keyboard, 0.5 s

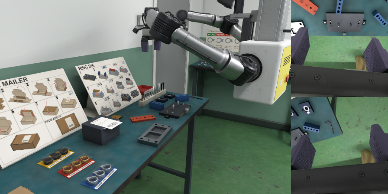R 242 117 1629, 0 100 0, 65 0 76, 94. L 32 128 1247, 0 100 0, 65 0 76, 94. Base. Camera 1271, 0 31 95, 100 0 0

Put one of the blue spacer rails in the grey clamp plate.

B 5 -30 -6.6
